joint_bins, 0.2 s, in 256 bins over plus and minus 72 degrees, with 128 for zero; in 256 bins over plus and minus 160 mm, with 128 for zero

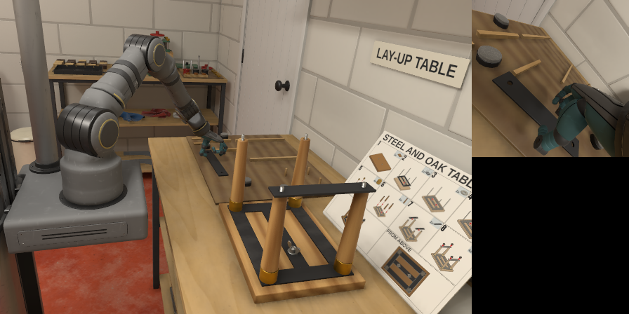R joints -53 50 -2 87 -59 32 100, 447 377 32, 0 0 -100, 100 2 0, 29, tips 13 10 91, 13 69 92, 5 36 62. Torso joints 582. Base. Camera 125 -794 571, 30 86 -40, 95 -29 9

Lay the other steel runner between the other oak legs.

128 128 128 128 128 128 128 94 128 128 128 128 128 128 128 128 128 128 128 128 128
